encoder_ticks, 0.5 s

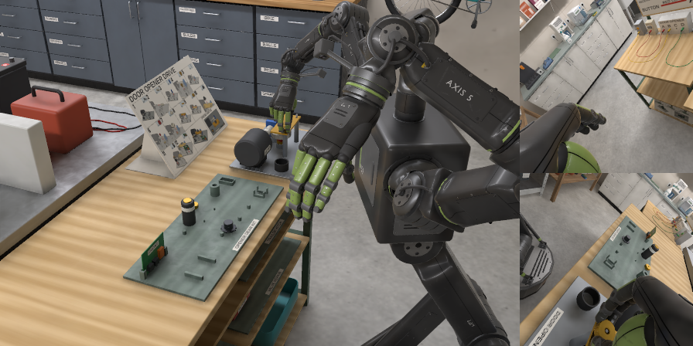R joints -4 121 -58 80 4 72 43, 228 -582 122, 2 1 -100, 38 92 1, 17, tips 16 31 124, 23 60 125, 6 65 126, -10 41 62, -21 39 56. L joints 28 130 19 104 111 -102 54, 270 415 508, 0 1 -100, -77 -64 -1, 96, tips 15 12 123, 21 -106 124, 4 -106 125, -13 -107 122, -28 -104 102. Torso joints 449. Base. Camera 385 1085 939, -3 -86 -51, -100 5 -1
1999,3429,1388,2958,2090,2867,2541,17,16,31,124,23,60,125,6,65,126,-10,41,62,-21,39,56,2369,3522,2265,3233,3307,889,2658,96,15,12,123,21,-106,124,4,-106,125,-13,-107,122,-28,-104,102,449,0,0,2048

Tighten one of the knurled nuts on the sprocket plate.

2078,3489,1264,3085,2266,2670,2667,2,17,59,112,21,47,120,6,48,118,-10,41,57,-21,40,52,2369,3523,2265,3233,3307,889,2658,96,15,12,123,21,-106,124,4,-106,125,-13,-107,122,-28,-104,102,449,0,0,2048
